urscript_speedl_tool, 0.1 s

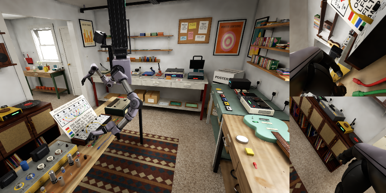R -727 507 1670, 0 100 0, -99 0 -11, 96, tips 15 -12 123, 26 105 124, 5 106 125, -16 106 122, -40 102 103. L -492 813 958, -42 75 -52, 82 56 13, 9, tips 15 -29 125, 22 -64 125, 5 -44 74, -11 -40 66, -27 -38 59. Base. Camera 1678, -1 38 92, 100 3 0

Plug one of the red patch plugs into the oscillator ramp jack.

speedl(in_tool([0.000, 0.000, 0.000, 0.00, 0.00, 0.00]), a=5) # right
rq_move(0) # right
set_thumb([0.000, 0.000, 0.000]) # right
set_index([0.000, 0.000, 0.000]) # right
set_middle([0.000, 0.000, 0.000]) # right
set_ring([0.000, 0.000, 0.000]) # right
set_little([0.000, 0.000, 0.000]) # right
speedl(in_tool([0.022, -0.024, 0.004, 0.22, -0.24, 0.97]), a=5) # left
rq_move(230) # left
set_thumb([0.000, 0.000, 0.000]) # left
set_index([0.000, 0.000, 0.000]) # left
set_middle([0.000, 0.000, 0.000]) # left
set_ring([0.000, 0.000, 0.000]) # left
set_little([0.000, 0.000, 0.000]) # left
set_base([0.000, 0.000, 0.00])
